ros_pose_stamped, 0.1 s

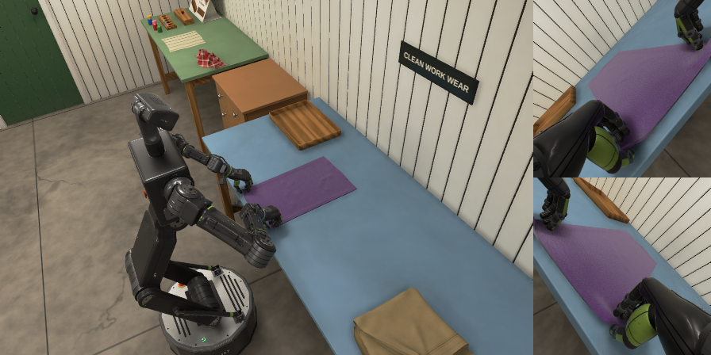R 385 -133 18, 10 4 -99, 93 35 11, 13, tips 15 21 124, 21 47 125, 4 50 126, -13 52 122, -28 52 109. L 376 125 17, 10 -1 -100, -96 28 -10, 20, tips 15 -18 124, 21 -55 126, 3 -50 125, -13 -47 121, -28 -53 110. Base. Camera -60 -1300 1419, 27 69 -67, 90 -43 -9
right_pose: {position: {x: 0.3848, y: -0.1328, z: 0.0176}, orientation: {x: 0.569, y: 0.821, z: 0.044, w: 0.029}}
right_gripper: {position: 0.0126}
right_thumb: {thumb_x: 0.0149, thumb_y: 0.0207, thumb_z: 0.1244}
right_index: {index_x: 0.0211, index_y: 0.0471, index_z: 0.1246}
right_middle: {middle_x: 0.0041, middle_y: 0.0496, middle_z: 0.1256}
right_ring: {ring_x: -0.0130, ring_y: 0.0523, ring_z: 0.1216}
right_little: {little_x: -0.0278, little_y: 0.0515, little_z: 0.1095}
left_pose: {position: {x: 0.3755, y: 0.1247, z: 0.0172}, orientation: {x: -0.600, y: 0.798, z: -0.035, w: 0.035}}
left_gripper: {position: 0.0197}
left_thumb: {thumb_x: 0.0151, thumb_y: -0.0179, thumb_z: 0.1240}
left_index: {index_x: 0.0214, index_y: -0.0549, index_z: 0.1256}
left_middle: {middle_x: 0.0034, middle_y: -0.0502, middle_z: 0.1253}
left_ring: {ring_x: -0.0127, ring_y: -0.0473, ring_z: 0.1212}
left_little: {little_x: -0.0279, little_y: -0.0528, little_z: 0.1097}
base: {forward: 0.0000, left: 0.0000, turn_left: 0.000}

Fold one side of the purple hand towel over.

right_pose: {position: {x: 0.3842, y: -0.1338, z: 0.0142}, orientation: {x: 0.570, y: 0.820, z: 0.043, w: 0.029}}
right_gripper: {position: 0.0000}
right_thumb: {thumb_x: 0.0174, thumb_y: 0.0487, thumb_z: 0.1169}
right_index: {index_x: 0.0195, index_y: 0.0362, index_z: 0.1196}
right_middle: {middle_x: 0.0046, middle_y: 0.0443, middle_z: 0.1221}
right_ring: {ring_x: -0.0129, ring_y: 0.0468, ring_z: 0.1214}
right_little: {little_x: -0.0276, little_y: 0.0486, little_z: 0.1094}
left_pose: {position: {x: 0.3756, y: 0.1259, z: 0.0128}, orientation: {x: -0.601, y: 0.798, z: -0.035, w: 0.037}}
left_gripper: {position: 0.0138}
left_thumb: {thumb_x: 0.0158, thumb_y: -0.0187, thumb_z: 0.1243}
left_index: {index_x: 0.0214, index_y: -0.0489, index_z: 0.1251}
left_middle: {middle_x: 0.0040, middle_y: -0.0466, middle_z: 0.1252}
left_ring: {ring_x: -0.0127, ring_y: -0.0474, ring_z: 0.1212}
left_little: {little_x: -0.0278, little_y: -0.0492, little_z: 0.1087}
base: {forward: -0.0001, left: 0.0000, turn_left: 0.000}
